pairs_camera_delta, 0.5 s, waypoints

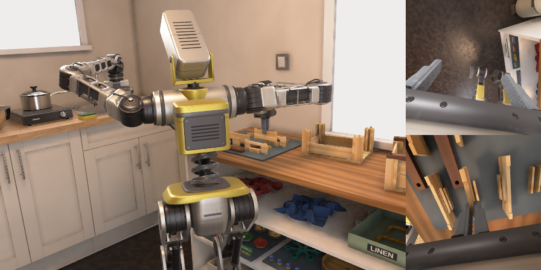R 297 -18 1688, 6 97 25, 74 -21 64, 6. L -385 -131 1645, 6 97 25, 98 -11 19, 110. Base. Camera 509, -6 -97 -25

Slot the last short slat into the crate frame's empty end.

R: position x=+60 y=-73 z=-52 rotation rx=+1.1 ry=+17.9 rz=+4.5 grip=-6 | base forward=+0 left=+0 turn_left=+0.0
